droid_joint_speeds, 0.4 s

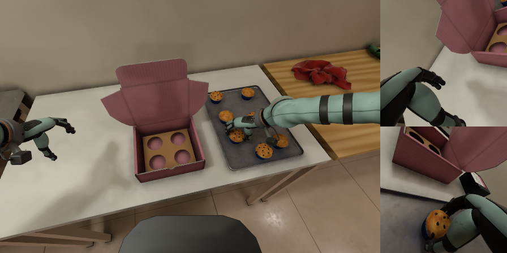R joints 78 66 -103 106 93 -21 -2, 450 -176 36, 0 0 -100, 49 87 0, 55, tips 13 6 105, 20 73 105, 5 74 106. L joints -20 85 20 140 82 -72 61, 337 345 175, 0 0 -100, -99 13 0, 70, tips 13 2 104, 18 -80 105, 4 -81 105. Torso joints 302. Base. Head 0 50. Camera 103 1 571, 59 0 -81, 0 -100 0

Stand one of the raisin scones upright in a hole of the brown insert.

[0.29, 0.18, 0.08, 0.25, 0.21, -0.28, 0.17, 0.52, 0.000, 0.006, 0.000, 0.000, -0.008, 0.000, 0.000, -0.006, -0.002, -0.01, 0.00, 0.01, 0.00, 0.00, 0.00, 0.00, 0.13, 0.000, 0.000, 0.000, 0.000, 0.000, 0.000, 0.000, 0.000, 0.000, 0.000, 0.000, 0.000, 0.000, 0.00, 0.00]
